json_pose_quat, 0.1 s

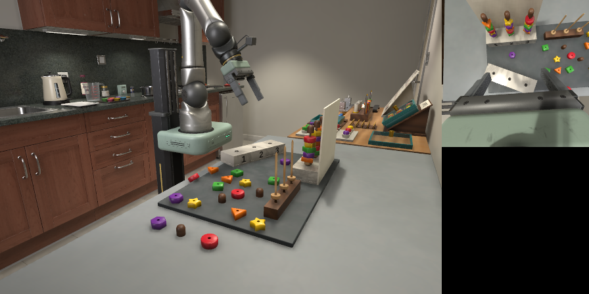R 412 -223 214, 52 -1 -85, -2 -100 0, 110. Base. Camera 760 -1031 314, -48 83 -28, 87 49 -2
{"arm": {"position": [0.412, -0.223, 0.214], "rotation": [0.003, 0.963, -0.008, 0.271], "gripper": 0.110}, "base": [0.000, 0.000, 0.000]}

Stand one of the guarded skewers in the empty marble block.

{"arm": {"position": [0.412, -0.225, 0.213]}, "base": [-0.002, -0.032, 0.002]}
